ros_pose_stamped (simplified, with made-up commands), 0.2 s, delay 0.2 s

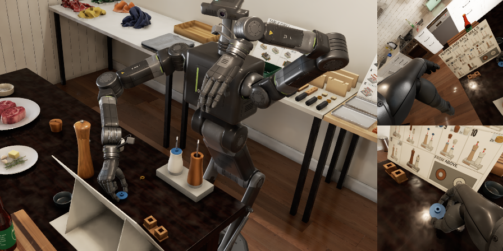R 522 -12 15, -14 48 -87, 96 28 0, 23, tips 16 20 124, 16 72 125, 7 44 71, -9 40 63, -21 39 57. L 399 279 491, 0 0 -100, -100 0 0, 96, tips 15 12 123, 21 -106 124, 4 -106 125, -13 -107 122, -28 -104 102. Base. Camera 1270 932 1056, -65 -56 -52, -68 73 7
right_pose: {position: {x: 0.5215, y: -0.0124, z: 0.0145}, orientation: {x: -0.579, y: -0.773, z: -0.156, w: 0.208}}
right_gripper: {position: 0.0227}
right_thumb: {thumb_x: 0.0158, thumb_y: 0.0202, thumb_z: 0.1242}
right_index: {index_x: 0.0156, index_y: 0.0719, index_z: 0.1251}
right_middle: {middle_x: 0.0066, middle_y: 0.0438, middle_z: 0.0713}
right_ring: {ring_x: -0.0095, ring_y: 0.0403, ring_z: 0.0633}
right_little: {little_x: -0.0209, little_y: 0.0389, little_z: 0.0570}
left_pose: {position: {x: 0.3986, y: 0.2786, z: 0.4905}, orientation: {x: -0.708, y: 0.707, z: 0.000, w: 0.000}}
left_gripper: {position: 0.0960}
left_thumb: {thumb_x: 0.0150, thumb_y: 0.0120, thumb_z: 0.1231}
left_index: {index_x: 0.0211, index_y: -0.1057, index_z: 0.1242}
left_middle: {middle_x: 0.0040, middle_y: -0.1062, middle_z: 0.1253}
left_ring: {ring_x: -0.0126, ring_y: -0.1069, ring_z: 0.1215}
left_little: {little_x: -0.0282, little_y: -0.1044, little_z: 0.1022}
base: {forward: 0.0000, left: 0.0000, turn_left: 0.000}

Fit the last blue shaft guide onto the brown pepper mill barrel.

right_pose: {position: {x: 0.5138, y: -0.0076, z: 0.0348}, orientation: {x: -0.579, y: -0.773, z: -0.156, w: 0.208}}
right_gripper: {position: 0.0084}
right_thumb: {thumb_x: 0.0148, thumb_y: 0.0272, thumb_z: 0.1232}
right_index: {index_x: 0.0157, index_y: 0.0639, index_z: 0.1241}
right_middle: {middle_x: 0.0066, middle_y: 0.0438, middle_z: 0.0664}
right_ring: {ring_x: -0.0104, ring_y: 0.0403, ring_z: 0.0585}
right_little: {little_x: -0.0205, little_y: 0.0389, little_z: 0.0536}
left_pose: {position: {x: 0.3988, y: 0.2785, z: 0.4905}, orientation: {x: -0.708, y: 0.707, z: 0.000, w: 0.000}}
